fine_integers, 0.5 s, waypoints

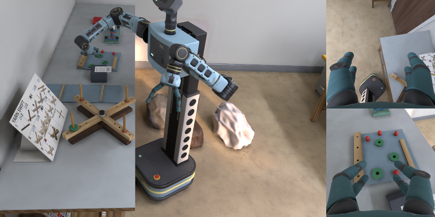R 285 -604 132, -48 -51 -71, -73 68 1, 58, tips 19 -38 131, 19 37 131, -19 37 131, -19 -37 131. L 401 469 436, 42 24 -88, 73 -67 16, 112, tips 19 66 131, 19 -66 131, -19 -66 131, -19 66 131. Base. Camera 1009 1275 1196, -48 -63 -61, -83 55 7
28474,-60449,13206,9615,-21941,3823,5845,1874,-3754,13116,1857,3710,13080,-1857,3700,13061,-1857,-3711,13093,40141,46944,43619,-27213,-12649,-7670,11170,1857,6610,13105,1857,-6605,13105,-1857,-6605,13105,-1857,6613,13102,0,0,0

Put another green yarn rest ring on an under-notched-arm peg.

27264,-63500,7729,8465,-22286,3487,5882,1875,-3682,13034,1857,3737,13082,-1857,3655,13062,-1857,-3680,13096,40185,46973,43592,-27212,-12637,-7556,11170,1857,6610,13105,1857,-6605,13106,-1857,-6605,13105,-1857,6613,13102,-47,-23,-2
